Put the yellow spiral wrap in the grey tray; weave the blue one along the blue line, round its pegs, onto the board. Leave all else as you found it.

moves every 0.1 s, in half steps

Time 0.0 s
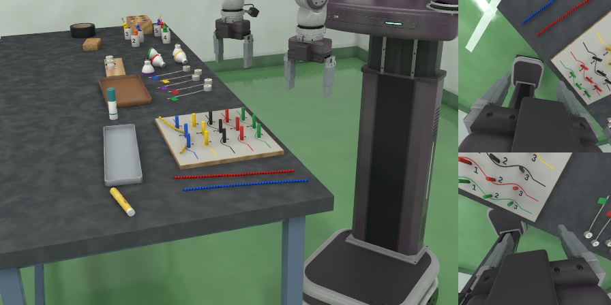C525 R504628693501600500419501559094e523503695 L549620607499600500419500559094e588508623

R502498500500500500495 L502498500
R497498493500494500500 L513498497
R486498481500484500488 L529498490
R469496461500468500500 L552498478
R453496443500452502488 L573498466
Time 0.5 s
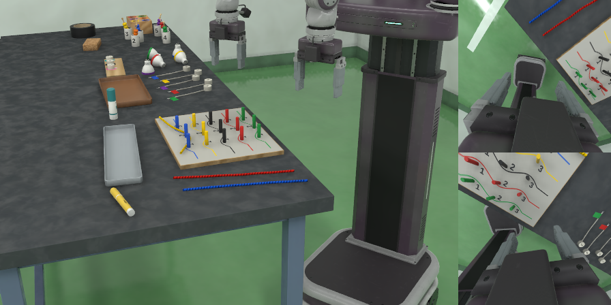C525 R499628687501600500410501544065e522503692 L556620604499600500419500559094e591506621

R445496431500442502500 L586498461
R441496428500440502488 L594498461
R443496431500440502500 L592498460
R443496431498438500488 L588498461
R441496430498438500500 L574500471
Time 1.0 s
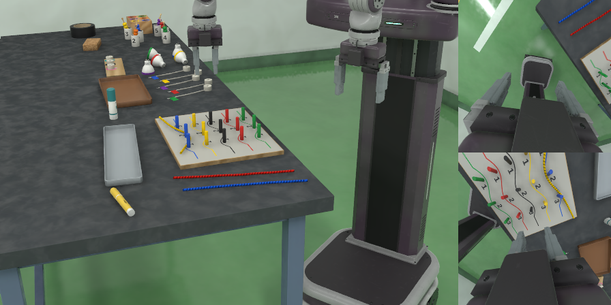C525 R483627668501600501401501489041e516509681 L579620593499600500419499559094e602501612

R441496430498438502489 L552498478
R441496432498440502500 L531498488
R443496433500442502496
R454496445500454502500
R469496463498468502500
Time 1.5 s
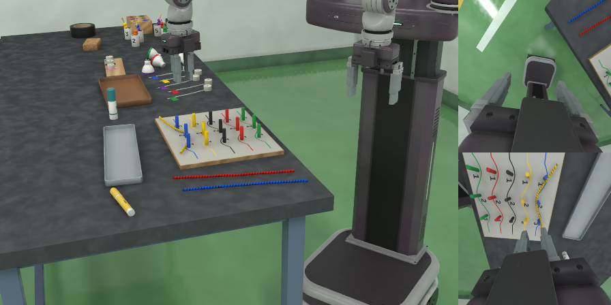C525 R469627651501600501418502443026e511517672 L584620591500600499419500559094e606500610

R484498480498482502500
R495498493
hold
hold
hold
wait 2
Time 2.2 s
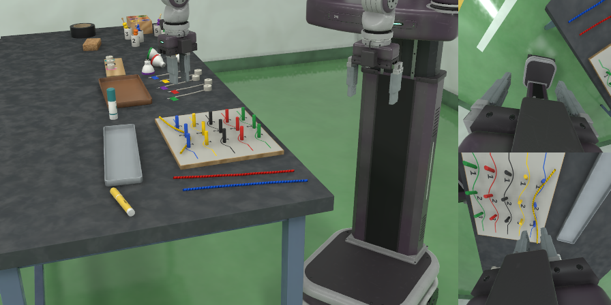C525 R467627650500600500421500438026e510519671 L584620591500600499419500559094e606500610

R504494501 L506498501
hold
hold
R504498501
hold
R502500500 L502500500
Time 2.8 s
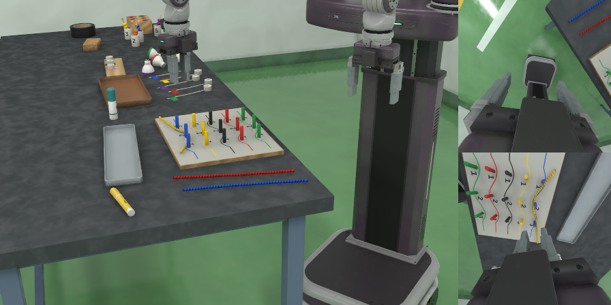C525 R467627650500600500421500438026e510518671 L585620591500600499419500559094e606499610

R502508500e500512500 L502508500e498510498
R504522501e500526500 L502524500e500526498
R504538501e500540500 L502540500e498540498
R502548500e498548498 L502550500e497548495
R502550500e496550497 L502550500e497550495
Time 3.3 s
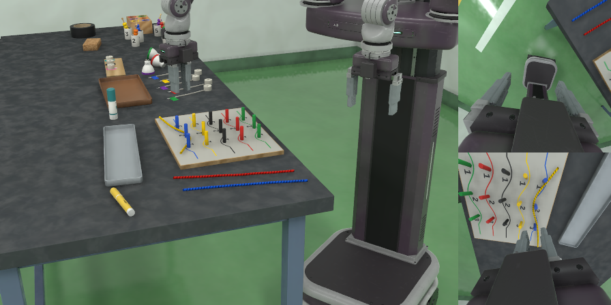C525 R467635650500600500421500438026e510526671 L585628591500600499419500559094e606507609

R502546500e498546500 L504546501e498546498
R502536500e500540500 L502536500e502540498
R502534502e502540500 L504536501e502540498
R502538500e500542500 L502538500e500542498
R502534500e502538500 L502534500e502538500
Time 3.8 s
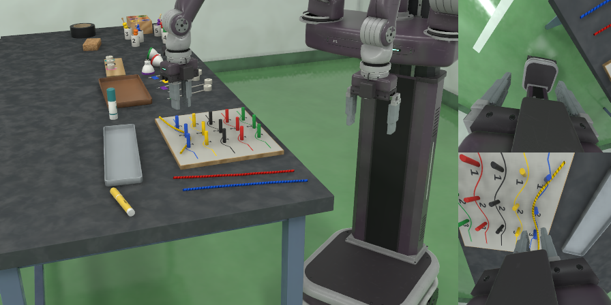C525 R467647650500600500421500438026e510538671 L585640591500600499419500559094e606519609

R502518500e504524501 L502520500e505526503
hold
hold
R504498501
hold
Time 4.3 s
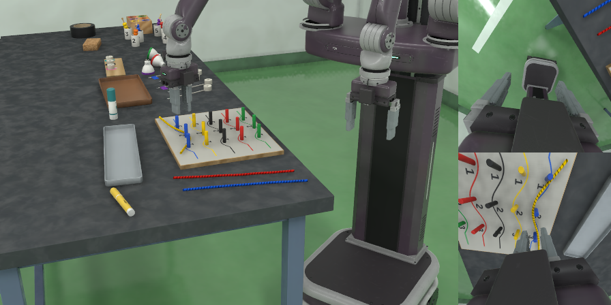C525 R467649650500600500421500438026e510541671 L585643591500600499419500559094e606522610

hold
R500516500500500502497
R500534502
R500546502
R500548500
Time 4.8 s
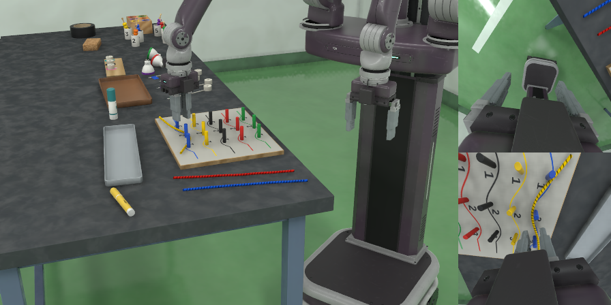C525 R467656650500600500421500438023e508546671 L585643591500600499419500559094e606522610

R502544500
R502536500
R502524500
R502510500
R502502500
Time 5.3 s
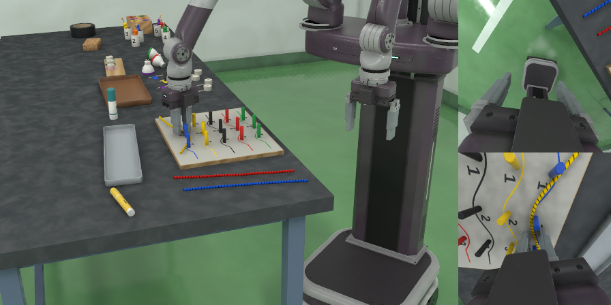C525 R467664650500600500421500438023e506552669 L585643591500600499419500559094e606522610

hold
R502498500
R504498501500500500477
hold
hold
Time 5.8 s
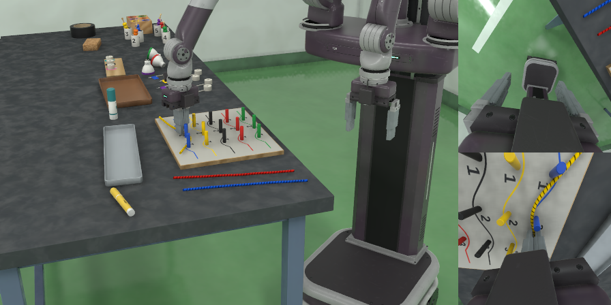C525 R467665650500600500421500438004e506552669 L585643591500600499419500559094e606522610

hold
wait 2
R502472500
R502446500
R504422501
R504410501
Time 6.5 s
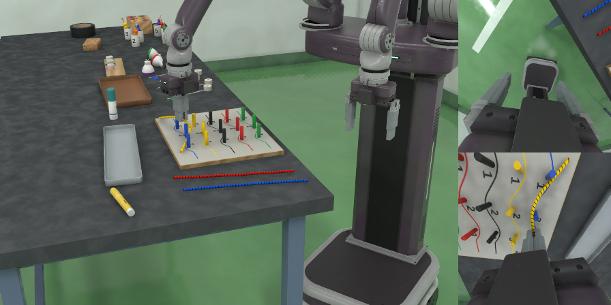C525 R467652650499600500421499438004e509545671 L585643591500600499419500559094e606522610

R500400498500500500500
R495396493498504500500
R475410472495512505500
R453430449490520510500
R435460429485526515500
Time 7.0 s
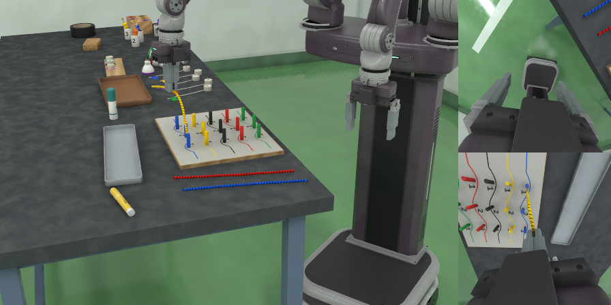C525 R461631644495600496417494445004e514533672 L585643591500600499419500559094e606522610

R423482418482530519500
R420496414481532523500
R422498414481532523500
R424498416481530523500
R430498424481528521500
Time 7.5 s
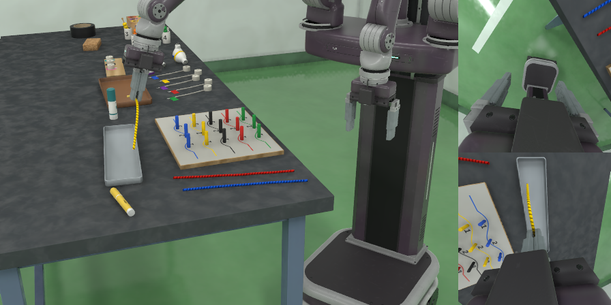C525 R438630620473595485408470476004e509546664 L585643591500600499419500559094e606522610

R447498440484522517500
R465498460489516512500
R483498482
R495498495
hold
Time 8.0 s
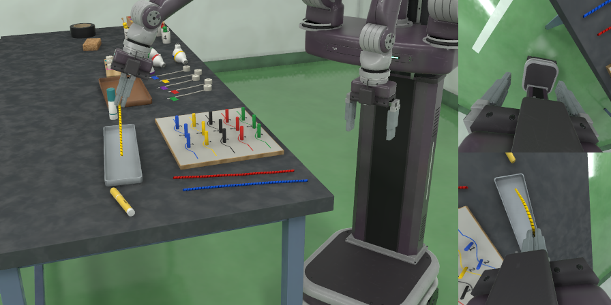C525 R431630612466592482408463487004e506555659 L585643591500600499419500559094e606522610

hold
hold
hold
hold
hold
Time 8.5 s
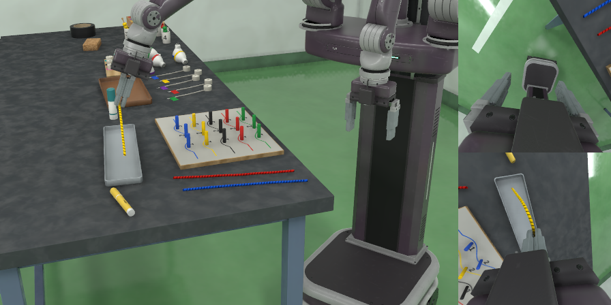C525 R431630612465592482408463487004e506555659 L585643591500600499419500559094e606522610

hold
hold
hold
hold
hold
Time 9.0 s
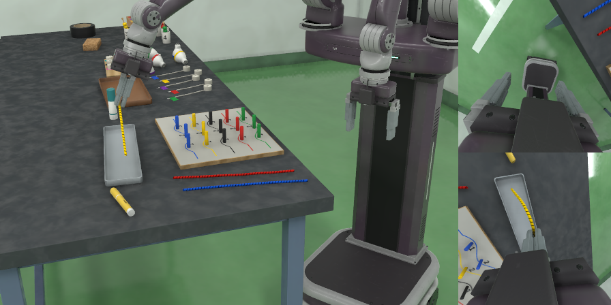C525 R431630612465592482408463487004e506555659 L585643591500600499419500559094e606522610

R504520503
R503544507500498502500
R501566516500494502500
R499574524500492502500
R497580532500492500500
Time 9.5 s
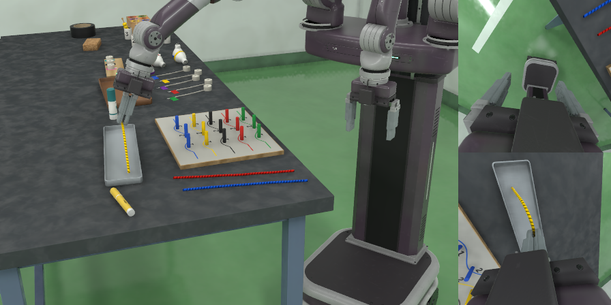C525 R431645616466592480409463483004e505561660 L585643591500600499419500559094e606522610

R495574532500492500500
R496570530500490502500
R497564524500490502500
R499550514500492502500
R501534506
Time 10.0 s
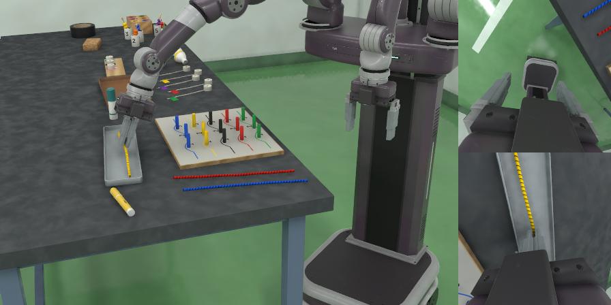C525 R429663622467592477411462476004e501574664 L585643591500600499419500559094e606522610

R502516502
hold
hold
R504496501
R504496501500500500512
hold
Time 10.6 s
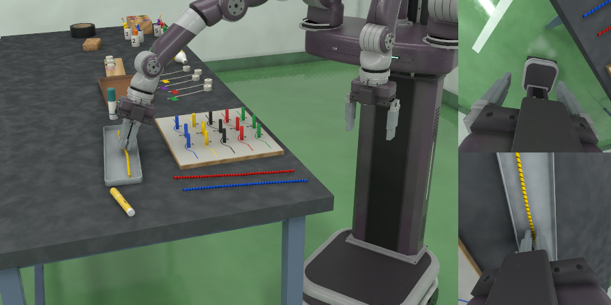C525 R429664622467592477411462476016e501576664 L585643591500600499419500559094e606522610

R504494503
R511474506
R518450512
R524424513
R528410512500498498503
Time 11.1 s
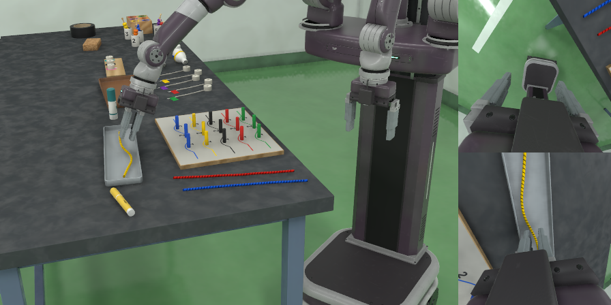C525 R432655624467592477411462476016e503564665 L585643591500600499419500559094e606522610

R539404500504490499500
R554412485507480497505
R577444463511468498500
R595482444515456497504
R601502436519448498500
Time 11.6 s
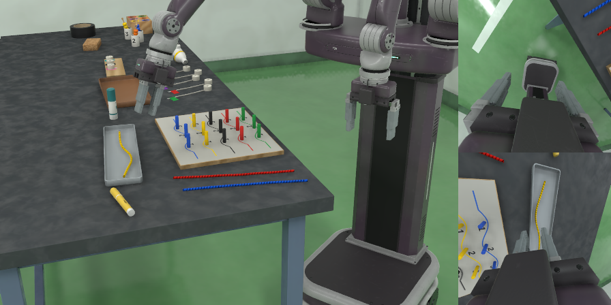C525 R446638619471593477417464458028e512545663 L585643591500600499419500559094e606522610

R604506432519446498505
R604508434517446497500
R606510434517444497505
R606510434519444498500
R603508436519446498505
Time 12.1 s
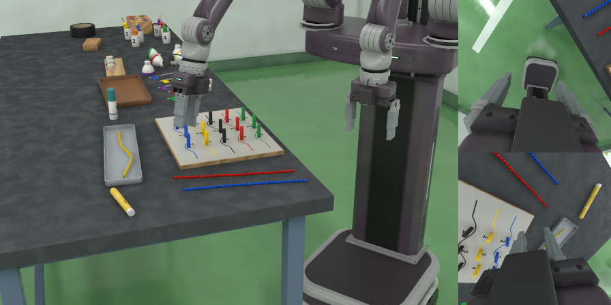C525 R475641600484597483452477415038e523543651 L585643591500600499419500559094e606522610

R604508434517446497500
R603508436517446497504
R603510438517448497500
R599510437515452497503
R594516442511460496500
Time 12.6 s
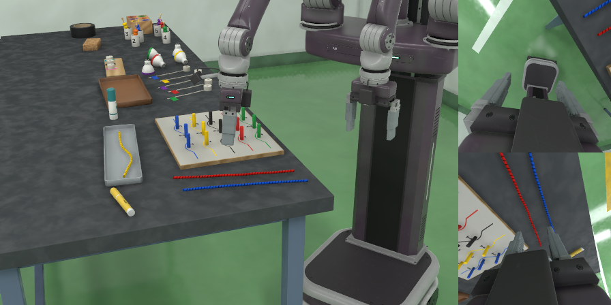C525 R502644582492599493498493400050e535549638 L585643590500600499419500559094e606522610

R584522450509470498500
R569526461504482499500
R549524473
R527516487
hold
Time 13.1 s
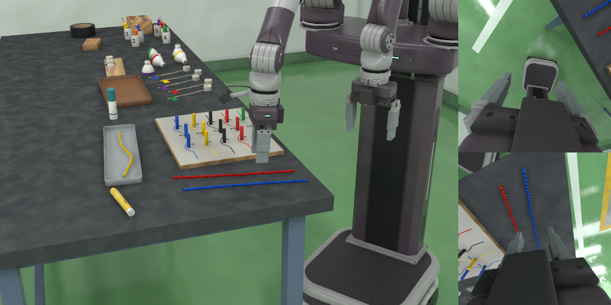C525 R518650573493600497513498401050e543557631 L585643590500600499419500559094e606522610

hold
hold
hold
hold
R498498502
hold
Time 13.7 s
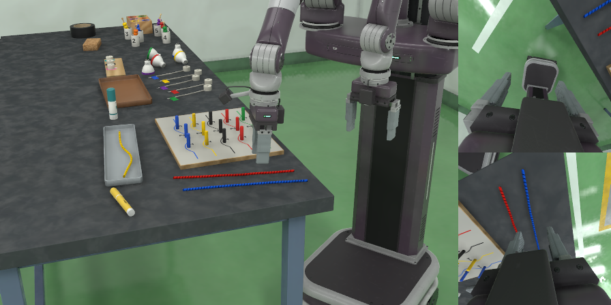C525 R518650573494600496512497401050e543557631 L585643590500600499419500559094e606522610

hold
hold
R501516504500500500493
R501536506502500498482
R501552506504500499500
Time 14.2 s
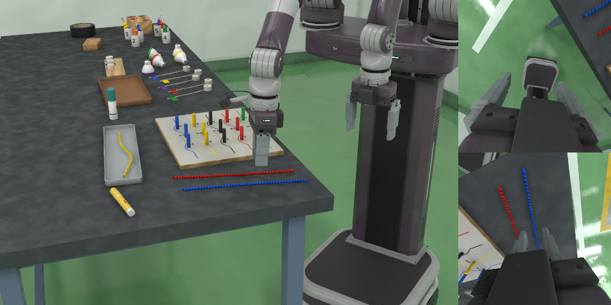C525 R518653573494600497512498401032e543560630 L585643591500600499419500559094e606522610

R501558504504500499494
R502552502
R500542502
R500526502
R500514502
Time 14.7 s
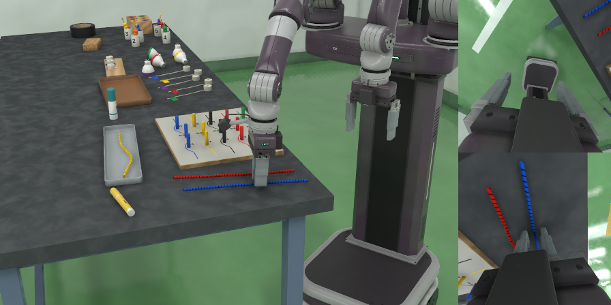C525 R517667574495600500512500401026e542572629 L585643590500600499419500559094e606522610

hold
hold
R502498502500500500474
hold
hold
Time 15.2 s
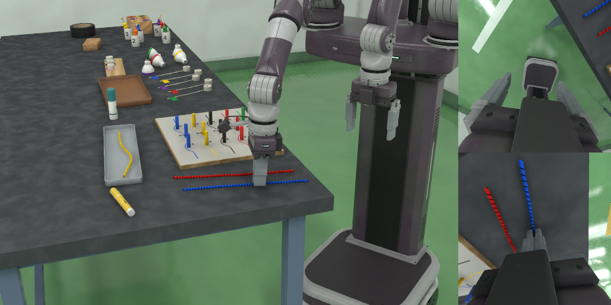C525 R517667574495600499512500401005e542573629 L585643590500600499419500559094e606522610

hold
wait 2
R501476504498500500500
R501450504496500501500
R500418502493500503500
R502398502491500504500
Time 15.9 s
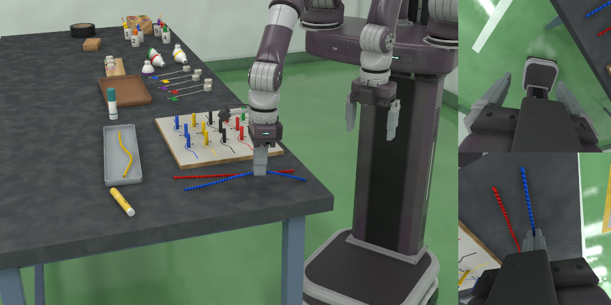C525 R517658574494600496513497401005e542562630 L585643590500600500419500559094e606522610

R502388502491500504500
R502386502491500502500
R500386502493500503500
R499386504493502505500
R493388513491506502500
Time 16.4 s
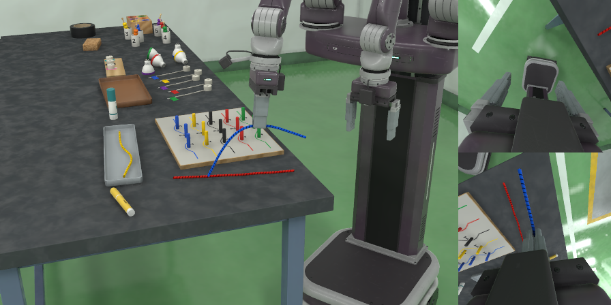C525 R517628574490599487512488401005e546538639 L585643590500600500419500559094e606522610

R482394527492510500500
R462416553493524496500
R443442576495536495500
R429470593498546491500
R426490599498550489500
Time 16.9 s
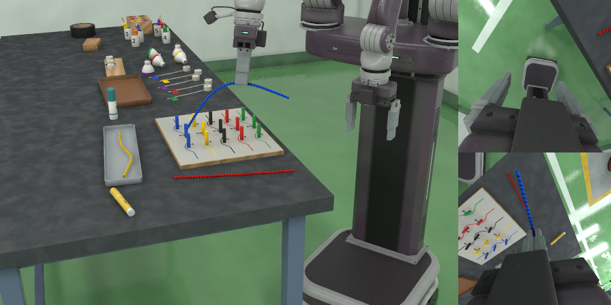C525 R506609589489598483486481403005e543522654 L585643591500600500419500559094e606522610

R424498600499552487500
R423498602499552487500
R423500602499552487500
R423500602501554488500
R425498603501554488500
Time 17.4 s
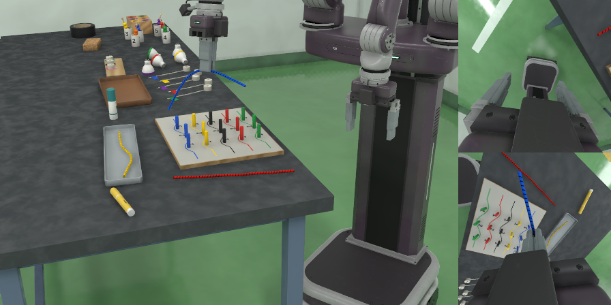C525 R485609616493599485440483421005e533518667 L585643591500600499419500559094e606522610

R425498603498552489500
R423498602498552489500
R426500601498552489500
R429500593500548490500
R440498581500540492500
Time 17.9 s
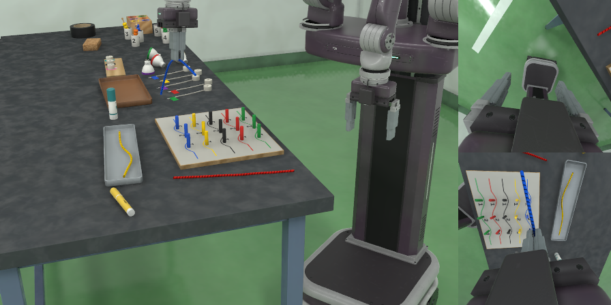C525 R465609642496599485410490458005e523519678 L585643591500600499419500559094e606522610

R457498558499528494500
R476498536501516496500
R490498516500508500500
hold
hold
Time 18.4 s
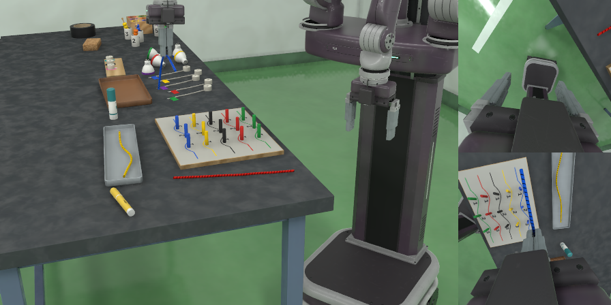C525 R458609651497599485404493471005e519521682 L585643591500600499419500559094e606522610

R502498500
hold
hold
hold
R504498499
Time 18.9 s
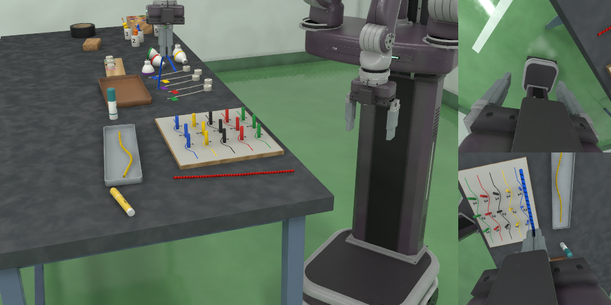C525 R458609651497599485405493471005e518521682 L585643591500600499419500559094e606522610

hold
hold
hold
hold
hold
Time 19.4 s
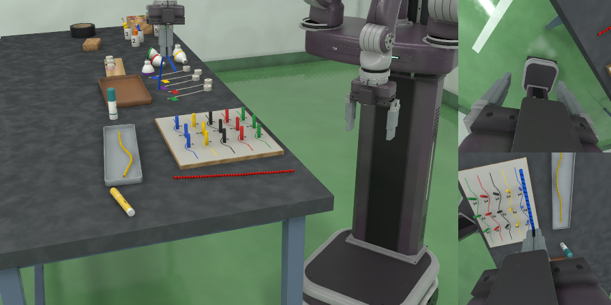C525 R458609650497599485405493471005e518521682 L585643591500600499419500559094e606522610

R504524499503500496500
R505554497506500493500
R507578487506500491500
R510590473504500493500
R514592462
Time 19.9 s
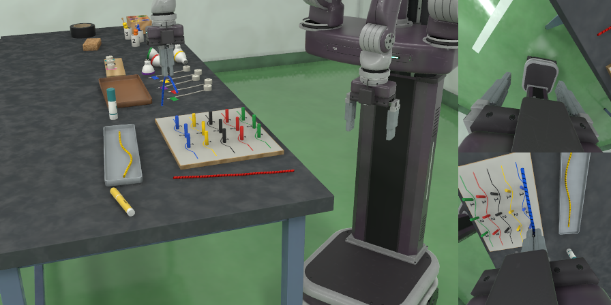C525 R459625647504599489404500471005e512531677 L585643591500600499419500559094e606522610

R518584455
R518574453
R520570455
R519564457500504502500
R520558463500510500500
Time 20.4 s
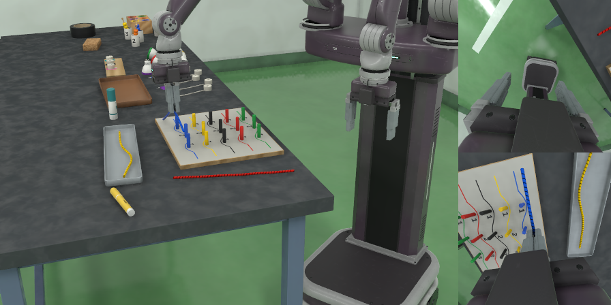C525 R463644637504599489404501471005e509544668 L585643591500600499419500559094e606522610

R521536478498526500500
R526514495498542502500
R528500504500550502500
R527498506500552500500
R523504505500546500500
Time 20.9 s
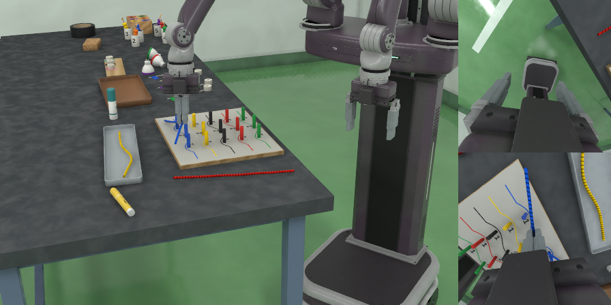C525 R469651633499599488400500509005e512543666 L585643591500600499419500559094e606522610

R520510502500536500500
R512522501500520498500
R506532499500504500500
R502536500500494500500
R500534500500490500500
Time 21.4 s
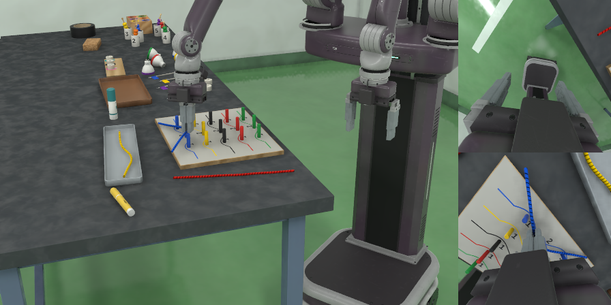C525 R472657633497599489403500524005e511547664 L585643591500600499419500559094e606522610

R500530498498486500500
R499524496498482502500
R498514491500478502500
R498506489500478500500
R499502494500484500500
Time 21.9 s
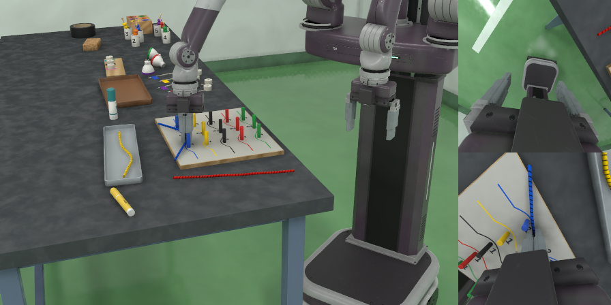C525 R471664632500599488400500507005e510553663 L585643591500600499419500559094e606522610

hold
hold
R502498500
hold
hold
hold
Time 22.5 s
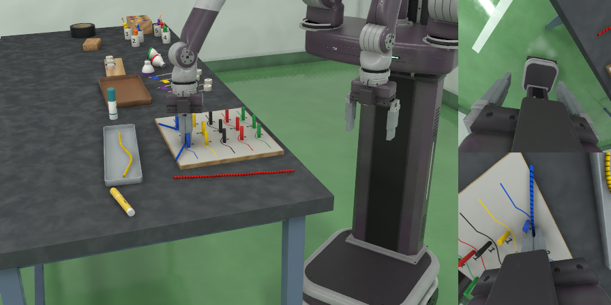C525 R471664631500599488400501504005e509553663 L585643591500600499419500559094e606522610

R502498500500500500525
hold
hold
hold
hold
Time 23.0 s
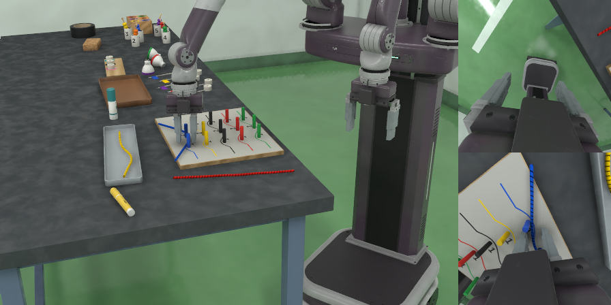C525 R471664631500599488400501504030e509553663 L585643591500600499419500559094e606522610

R502482502
R501460506
R502442509
R504432511
R502428529504496501500
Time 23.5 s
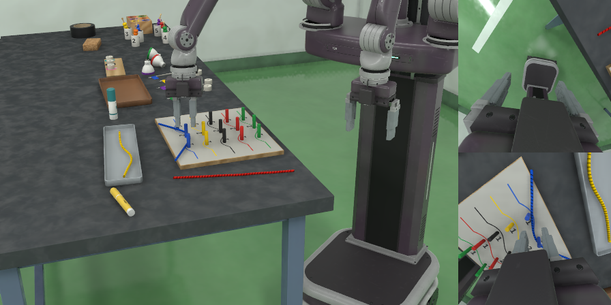C525 R471651634500599488400500503030e512545665 L585643591500600499419500559094e606522610

R501430551510492500540
R500432569514490501540
R498436577514488501540
R498438577514488501528
R498438575516488499500
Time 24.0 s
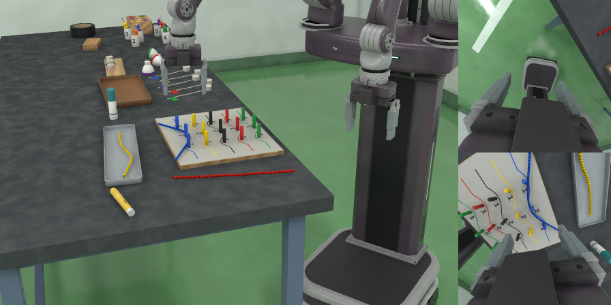C525 R470634652499600499400499493094e516530674 L585643591500600499419500559094e606522610

R499450563515490499500
R501464545510492500500
R501478525
hold
hold
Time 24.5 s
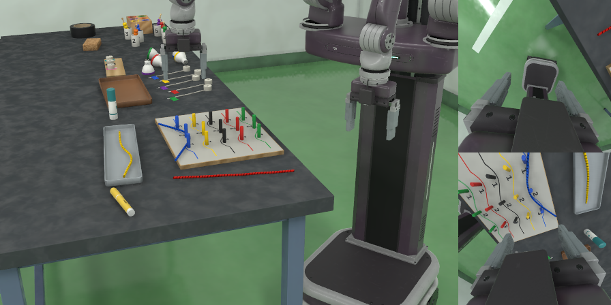C525 R470628660499600504401499488094e519524679 L585643591500600499419500559094e606522610

hold
hold
hold
hold
hold
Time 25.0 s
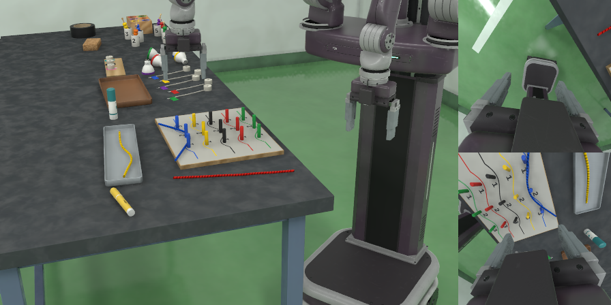C525 R470628660499600505401500488094e519525679 L585643591500600499419500559094e606522610

hold
hold
hold
hold
hold
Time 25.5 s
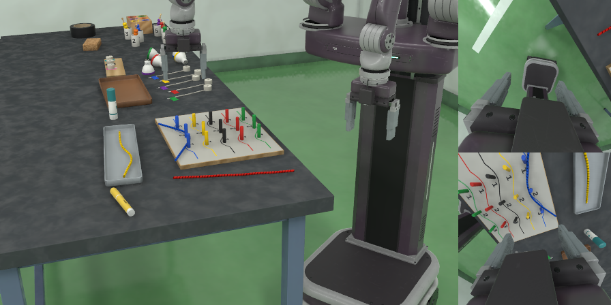C525 R469628660499600505401500488094e519525679 L585643591500600499419500559094e606522610

done
